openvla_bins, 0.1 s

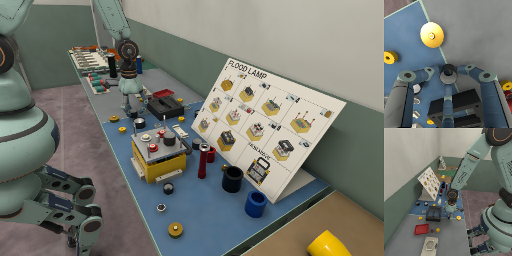R -248 -73 898, -5 84 53, 33 -49 81, 43, tips 0 -29 147, 26 15 147, -26 15 146. Base. Camera 459, 5 -84 -53

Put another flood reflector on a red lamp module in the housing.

128 128 128 128 128 128 59 128 128 128 128 128 128 128 128 128 128 128 128
